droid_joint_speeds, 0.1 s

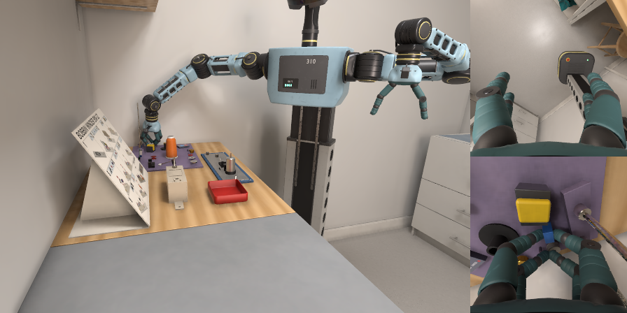R joints 35 93 -75 71 -93 58 -132, 253 -711 35, -18 -26 -95, 45 -88 15, 9, tips 18 -12 130, 19 12 130, -19 6 128, -19 -5 127. L joints 97 103 -75 137 -75 106 -54, 286 359 293, 0 0 -100, 0 -100 0, 112, tips 19 66 131, 19 -66 131, -19 -66 131, -19 66 131. Torso joints 752. Base. Camera 1278 377 406, -83 -48 -29, -51 86 2

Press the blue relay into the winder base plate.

[0.00, 0.00, 0.00, 0.00, 0.00, 0.00, 0.00, 1.00, 0.001, 0.083, -0.049, 0.000, -0.106, -0.096, 0.000, -0.103, -0.086, 0.000, 0.106, -0.086, 0.00, 0.00, 0.00, 0.00, 0.00, 0.00, 0.00, 0.00, 0.000, 0.000, 0.000, 0.000, 0.000, 0.000, 0.000, 0.000, 0.000, 0.000, 0.000, 0.000, 0.000, 0.000, 0.000, 0.00]
